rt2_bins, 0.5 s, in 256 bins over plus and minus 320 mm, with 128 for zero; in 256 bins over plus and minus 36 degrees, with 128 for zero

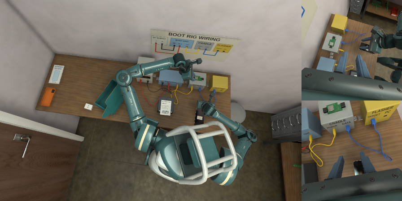R 443 -56 137, 51 11 -85, 23 -97 1, 44. L 483 82 357, 16 -53 -83, -96 -29 -1, 24. Base. Camera -56 150 1322, 29 12 -95, 38 -93 0

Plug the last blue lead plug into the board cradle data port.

0 124 127 130 128 128 128 154 128 128 128 128 128 128 200 128 128 128
